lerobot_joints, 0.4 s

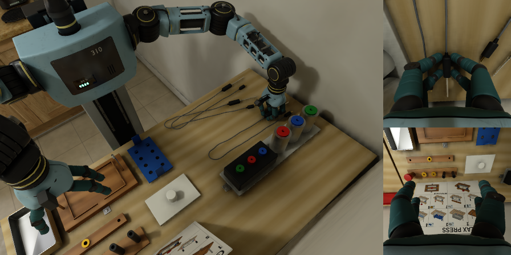R joints 129 27 -116 67 -56 98 125, 538 -184 316, 0 0 -100, 0 100 0, 112, tips 19 -66 131, 19 66 131, -19 66 131, -19 -66 131. L joints 67 73 -76 77 85 -80 1, 471 501 16, 0 0 -100, -100 4 0, 13, tips 19 13 132, 19 -16 132, -19 -15 132, -19 14 132. Torso joints 697. Base. Camera 834 -44 776, -53 27 -81, 56 82 -9
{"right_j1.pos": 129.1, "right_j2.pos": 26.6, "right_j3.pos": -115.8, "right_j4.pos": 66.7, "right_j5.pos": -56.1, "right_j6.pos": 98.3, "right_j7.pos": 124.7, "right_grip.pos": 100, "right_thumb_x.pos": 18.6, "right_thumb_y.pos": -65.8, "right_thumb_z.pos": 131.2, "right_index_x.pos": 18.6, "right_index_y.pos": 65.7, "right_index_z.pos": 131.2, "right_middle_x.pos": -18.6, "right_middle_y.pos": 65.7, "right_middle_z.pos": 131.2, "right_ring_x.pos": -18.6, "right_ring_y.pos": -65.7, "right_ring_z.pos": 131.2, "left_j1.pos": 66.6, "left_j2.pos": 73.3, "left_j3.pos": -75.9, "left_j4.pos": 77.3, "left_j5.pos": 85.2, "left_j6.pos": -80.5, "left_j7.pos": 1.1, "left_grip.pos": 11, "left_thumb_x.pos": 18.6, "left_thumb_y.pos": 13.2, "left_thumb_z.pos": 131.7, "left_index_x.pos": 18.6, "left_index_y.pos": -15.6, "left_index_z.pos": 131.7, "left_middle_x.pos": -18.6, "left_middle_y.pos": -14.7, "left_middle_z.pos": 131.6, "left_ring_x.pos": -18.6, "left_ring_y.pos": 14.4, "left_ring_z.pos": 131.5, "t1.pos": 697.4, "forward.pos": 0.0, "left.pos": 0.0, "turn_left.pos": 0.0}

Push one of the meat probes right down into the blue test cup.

{"right_j1.pos": 129.1, "right_j2.pos": 26.6, "right_j3.pos": -115.8, "right_j4.pos": 66.7, "right_j5.pos": -56.1, "right_j6.pos": 98.4, "right_j7.pos": 124.7, "right_grip.pos": 100, "right_thumb_x.pos": 18.6, "right_thumb_y.pos": -65.8, "right_thumb_z.pos": 131.2, "right_index_x.pos": 18.6, "right_index_y.pos": 65.7, "right_index_z.pos": 131.2, "right_middle_x.pos": -18.6, "right_middle_y.pos": 65.7, "right_middle_z.pos": 131.2, "right_ring_x.pos": -18.6, "right_ring_y.pos": -65.7, "right_ring_z.pos": 131.2, "left_j1.pos": 66.5, "left_j2.pos": 73.3, "left_j3.pos": -76.0, "left_j4.pos": 77.4, "left_j5.pos": 85.2, "left_j6.pos": -80.3, "left_j7.pos": 1.1, "left_grip.pos": 0, "left_thumb_x.pos": 18.7, "left_thumb_y.pos": -25.9, "left_thumb_z.pos": 98.7, "left_index_x.pos": 18.6, "left_index_y.pos": 36.8, "left_index_z.pos": 73.9, "left_middle_x.pos": -18.6, "left_middle_y.pos": 36.7, "left_middle_z.pos": 74.2, "left_ring_x.pos": -18.6, "left_ring_y.pos": -37.1, "left_ring_z.pos": 74.9, "t1.pos": 697.2, "forward.pos": 0.0, "left.pos": -0.1, "turn_left.pos": 0.0}
